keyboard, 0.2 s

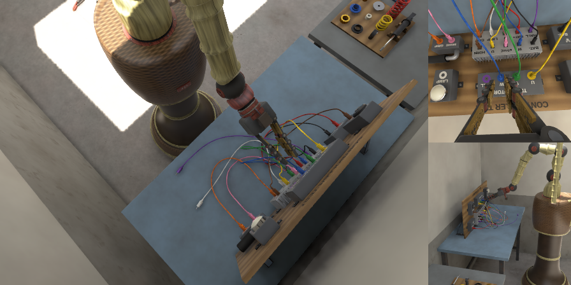R 193 766 174, 62 47 -63, 72 -2 69, 24. Base. Camera 1046, -4 96 27, 100 4 0

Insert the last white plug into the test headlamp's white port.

> a34 r18 w13 i1 e6 l1
